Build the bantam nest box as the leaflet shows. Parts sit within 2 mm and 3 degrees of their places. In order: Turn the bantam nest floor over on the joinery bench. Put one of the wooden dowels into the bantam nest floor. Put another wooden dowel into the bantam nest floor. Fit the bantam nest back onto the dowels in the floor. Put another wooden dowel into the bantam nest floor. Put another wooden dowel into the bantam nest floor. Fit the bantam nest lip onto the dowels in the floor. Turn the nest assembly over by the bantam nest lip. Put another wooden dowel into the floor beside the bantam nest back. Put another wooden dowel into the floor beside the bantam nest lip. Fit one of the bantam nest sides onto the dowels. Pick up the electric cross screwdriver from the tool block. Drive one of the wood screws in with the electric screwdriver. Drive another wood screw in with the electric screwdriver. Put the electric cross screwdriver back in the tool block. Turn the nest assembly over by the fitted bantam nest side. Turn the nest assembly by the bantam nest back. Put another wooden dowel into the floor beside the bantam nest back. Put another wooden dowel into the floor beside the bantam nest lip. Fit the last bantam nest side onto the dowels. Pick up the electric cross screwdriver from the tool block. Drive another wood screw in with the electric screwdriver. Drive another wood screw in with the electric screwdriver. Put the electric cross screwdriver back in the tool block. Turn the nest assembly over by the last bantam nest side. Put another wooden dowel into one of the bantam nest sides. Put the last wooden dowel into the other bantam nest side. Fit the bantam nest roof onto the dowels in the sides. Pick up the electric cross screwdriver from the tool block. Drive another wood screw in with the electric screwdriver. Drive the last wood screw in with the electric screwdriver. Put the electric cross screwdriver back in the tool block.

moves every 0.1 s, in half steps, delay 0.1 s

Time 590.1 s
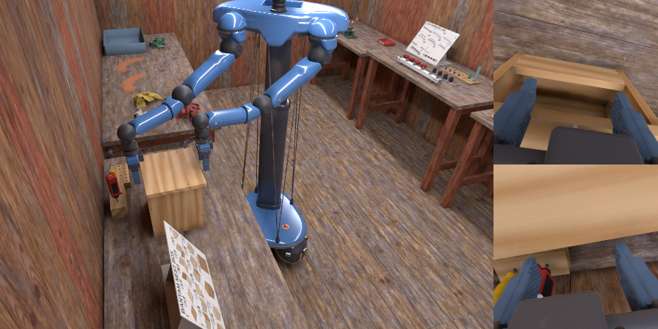C536 R383758574502600500534500406080e431686635 L456759601502600500534499406080e523700641

R500466500500500500460 L502454499500502500460
R503462501500502500460 L507454495503516501460
R506466500500504500460 L514468488504534500460
R519474494503508501500 L523478477506546500500
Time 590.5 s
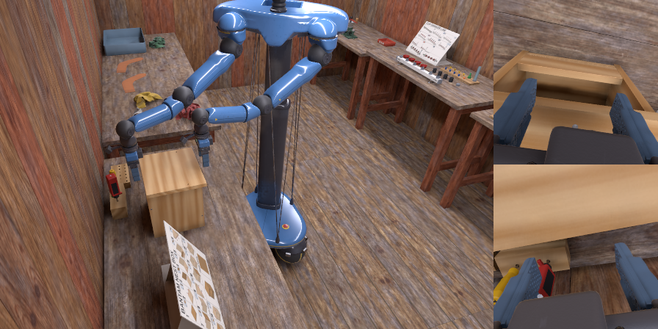C536 R383751574502600500533499406073e432689636 L456751600502600501526500403080e524700640

R530480490506514500460 L533484469506554500500
R542486487506516500460 L540490462506558500460
R553490482506516500463 L546494459506560500460
R561494481506518500500 L551496457507560501460
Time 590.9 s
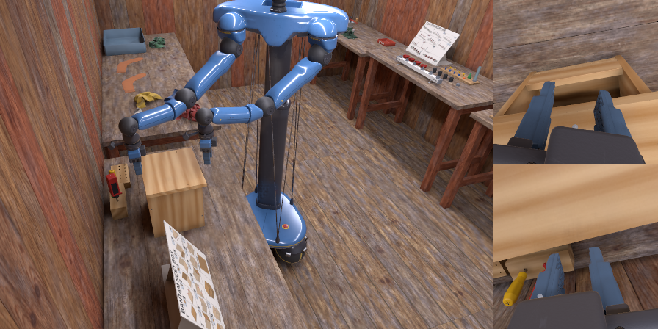C536 R390747571502600504523503403015e437691634 L464748593503600504484505401040e528700635

R568496480506520500500 L553498456507558501500
R574498480506520500500 L554500454505558502500
R578500478506520500500 L554500454505560502500
R580502478504518500500 L556500453505560502500
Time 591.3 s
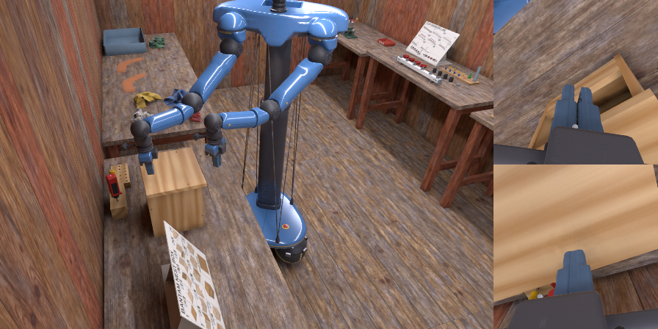C536 R406747567503600508508508401000e445695631 L476748582504600508442509419000e533701629

R580502480503518501500 L556500453503558503500
R581502481503520501500 L559502454503558503500
R581500481503520501500 L561500453503560503500
R582502483503518501500 L561500455503560503500
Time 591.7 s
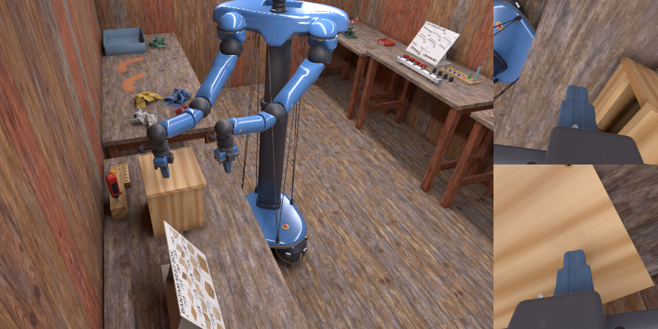C536 R424747562503599510493510401000e455700629 L489748572506599509412509453000e540703624

R581500481503518501500 L560502456503558503500
R584502482501518502500 L561502455503560503500
R582502483499518503500 L561500455504560505500
R583502485499520503500 L561500455504558505500
